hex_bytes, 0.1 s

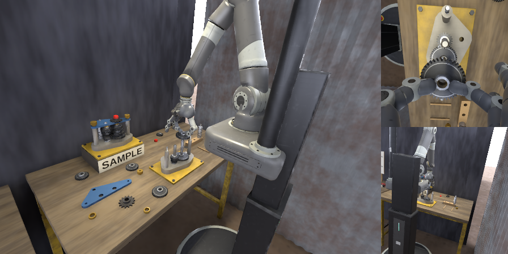R -5 386 861, 0 100 1, -79 -1 62, 19, tips 0 -26 159, 30 94 177, 0 17 160, -30 96 176. Base. Camera 589, 3 37 93, 100 -9 0

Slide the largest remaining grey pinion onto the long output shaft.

80380081D83983781CF86800800800800800800800800800800800800800800800
